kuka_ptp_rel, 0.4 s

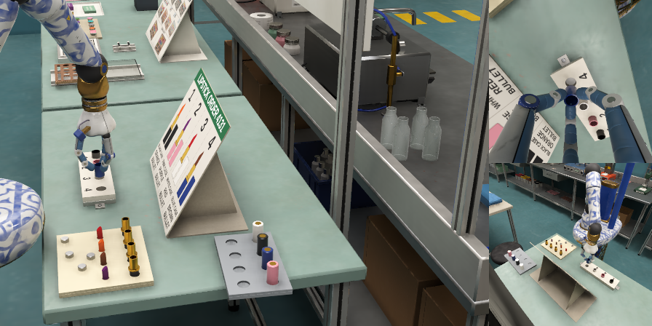R joints -12 24 27 122 -17 37 -71, 367 220 94, -1 1 -100, -53 85 1, 19, tips 0 -16 147, 16 9 147, -15 9 146. Torso joints 587. Base. Camera 315 -1475 883, 22 88 -43, 97 -24 0

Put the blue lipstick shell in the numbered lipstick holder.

PTP_REL {A1 -0.87, A2 1.71, A3 -1.02, A4 0.30, A5 -1.34, A6 -1.87, A7 1.06}
GRIP(3.8)
